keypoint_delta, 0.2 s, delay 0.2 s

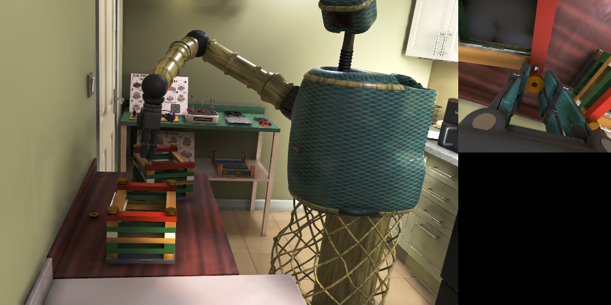R -251 431 1373, -7 100 -2, 27 -1 -96, 25. Base. Camera 626, 2 29 96, 100 -9 0

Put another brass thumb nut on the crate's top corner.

R510515502506501475493501523 B500500500
